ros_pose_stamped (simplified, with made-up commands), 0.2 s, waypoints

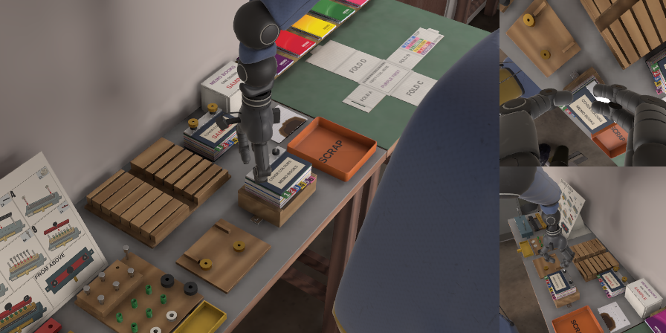R 655 -61 940, 0 1 -100, 92 -40 0, 30, tips 0 -27 159, 15 25 161, -15 25 160. Base. Camera -295 657 2028, 59 -44 -67, -59 -81 0
pose: {position: {x: 0.6550, y: -0.0609, z: 0.9396}, orientation: {x: -0.837, y: -0.547, z: -0.002, w: 0.003}}
gripper: {position: 0.0296}
thumb: {thumb_x: 0.0000, thumb_y: -0.0267, thumb_z: 0.1585}
index: {index_x: 0.0152, index_y: 0.0253, index_z: 0.1605}
middle: {middle_x: -0.0152, middle_y: 0.0255, middle_z: 0.1601}
base: {forward: 0.0000, left: 0.0000, turn_left: 0.000}

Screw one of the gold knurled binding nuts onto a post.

pose: {position: {x: 0.6194, y: -0.0136, z: 0.9394}, orientation: {x: -0.871, y: -0.491, z: 0.002, w: 0.001}}
gripper: {position: 0.0298}
thumb: {thumb_x: 0.0000, thumb_y: -0.0269, thumb_z: 0.1586}
index: {index_x: 0.0152, index_y: 0.0254, index_z: 0.1604}
middle: {middle_x: -0.0152, middle_y: 0.0255, middle_z: 0.1605}
